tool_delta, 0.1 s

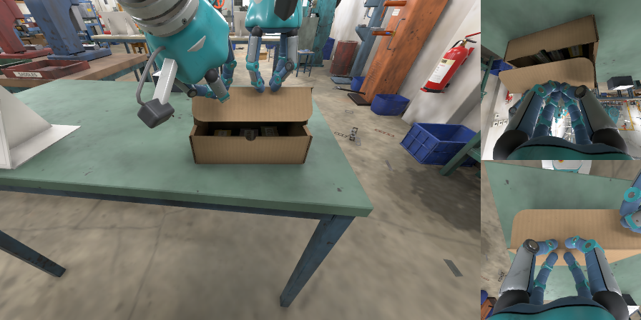R 49 99 336, 0 100 -1, -71 1 71, 18, tips 0 -16 123, 18 0 124, 0 15 123, -16 0 123. L -34 92 280, 21 74 64, -83 47 -28, 0, tips 0 7 124, 9 0 125, 0 -7 125, -9 0 125. Base. Head 0 40. Camera 269, 0 64 77, 100 0 0

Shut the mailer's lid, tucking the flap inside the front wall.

R499501502500500500501t500500500i493500497m500500501r500500500 L501503509500500500501t500494497i491500496m500510495r510500495 B500500500
